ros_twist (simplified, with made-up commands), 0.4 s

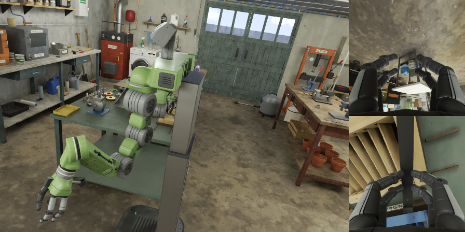R 102 -620 106, 0 -1 -100, 29 96 -1, 12, tips 19 -12 144, 18 16 145, -18 16 146, -18 -15 145. L 241 618 160, 27 33 -90, -76 64 1, 40, tips 19 28 146, 18 -28 146, -18 -28 146, -18 28 146. Base. Camera -224 1134 833, 14 -91 -39, -97 -21 14

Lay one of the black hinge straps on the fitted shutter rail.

right_twist: {linear: {x: -0.065, y: 0.073, z: -0.046}, angular: {x: 0.00, y: 0.01, z: 0.61}}
right_gripper: {position: 0.000}
right_thumb: {thumb_x: 0.000, thumb_y: 0.000, thumb_z: 0.000}
right_index: {index_x: 0.000, index_y: 0.000, index_z: 0.000}
right_middle: {middle_x: 0.000, middle_y: 0.000, middle_z: 0.000}
right_ring: {ring_x: 0.000, ring_y: 0.000, ring_z: 0.000}
left_twist: {linear: {x: 0.000, y: 0.001, z: -0.001}, angular: {x: 0.00, y: 0.00, z: 0.00}}
left_gripper: {position: 0.040}
left_thumb: {thumb_x: 0.000, thumb_y: 0.000, thumb_z: 0.000}
left_index: {index_x: 0.000, index_y: 0.000, index_z: 0.000}
left_middle: {middle_x: 0.000, middle_y: 0.000, middle_z: 0.000}
left_ring: {ring_x: 0.000, ring_y: 0.000, ring_z: 0.000}
cmd_vel: {linear: {x: 0.000, y: 0.000}, angular: {z: 0.000}}
